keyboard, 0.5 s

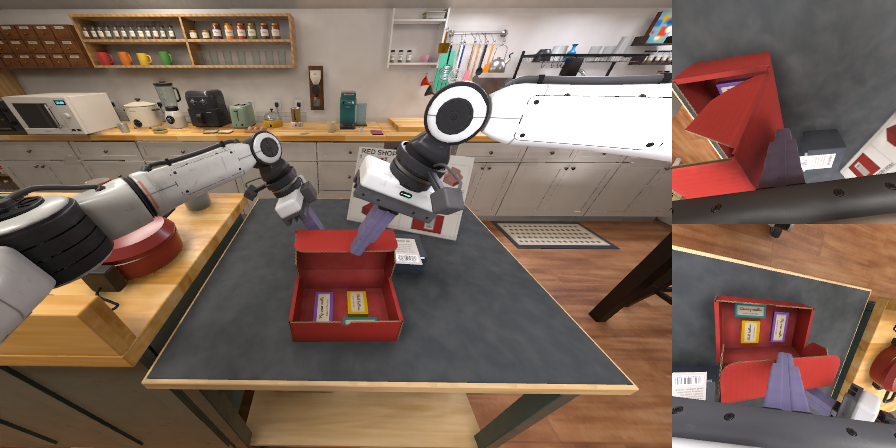R 41 276 327, -37 91 17, -93 -37 -1, 0. L -24 356 437, 46 89 1, -1 0 100, 0. Base. Head 0 34. Camera 519, 0 56 83, 100 0 0

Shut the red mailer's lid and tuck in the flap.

R> f62 s32 i3 e1 L> d39 f12 s39
